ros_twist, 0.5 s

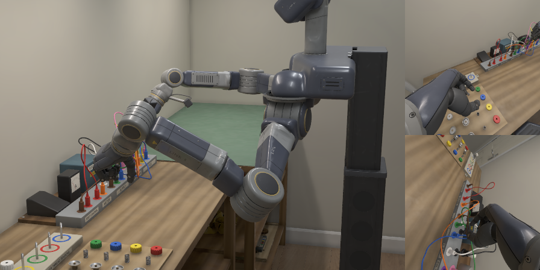R 618 -160 179, 37 -9 -92, 26 97 1, 0, tips 17 40 121, 15 67 126, 6 44 74, -10 40 66, -22 39 60. L 459 402 232, -9 -49 -87, -99 17 0, 14, tips 14 -26 124, 15 -67 125, 7 -43 74, -10 -40 66, -21 -39 60. Base. Camera -68 1728 681, 23 -94 -24, -97 -24 0

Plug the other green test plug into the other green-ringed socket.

right_twist: {linear: {x: -0.148, y: -0.193, z: 0.110}, angular: {x: 0.26, y: 0.47, z: -0.85}}
right_gripper: {position: 0.015}
right_thumb: {thumb_x: 0.000, thumb_y: -0.003, thumb_z: -0.001}
right_index: {index_x: 0.000, index_y: 0.000, index_z: 0.000}
right_middle: {middle_x: 0.000, middle_y: 0.000, middle_z: 0.000}
right_ring: {ring_x: 0.000, ring_y: 0.000, ring_z: 0.000}
right_little: {little_x: 0.000, little_y: 0.000, little_z: 0.000}
left_twist: {linear: {x: -0.002, y: -0.003, z: 0.002}, angular: {x: 0.00, y: 0.00, z: 0.00}}
left_gripper: {position: 0.014}
left_thumb: {thumb_x: 0.000, thumb_y: 0.000, thumb_z: 0.000}
left_index: {index_x: 0.000, index_y: 0.000, index_z: 0.000}
left_middle: {middle_x: 0.000, middle_y: 0.000, middle_z: 0.000}
left_ring: {ring_x: 0.000, ring_y: 0.000, ring_z: 0.000}
left_little: {little_x: 0.000, little_y: 0.000, little_z: 0.000}
cmd_vel: {linear: {x: 0.000, y: 0.000}, angular: {z: -0.004}}
